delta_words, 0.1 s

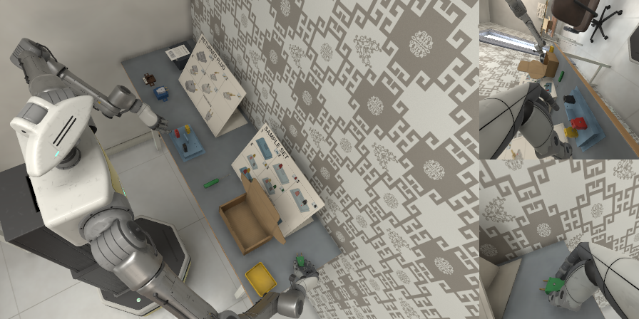R 379 1368 251, -9 64 76, 100 8 5, 16, tips 14 26 134, 17 69 136, 6 47 80, -11 43 71. L -242 1264 839, 51 78 35, -60 4 80, 46, tips 12 -8 134, 16 -93 135, 7 -47 80, -11 -44 71. Base. Camera 1386, 7 88 47, 100 -8 0

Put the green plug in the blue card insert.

R right 0 close 16t501507499i500493498m500500499r500500500 L left 2 tipaway 0 open 1t500500500i500500500m501500500r500500500 B500500500
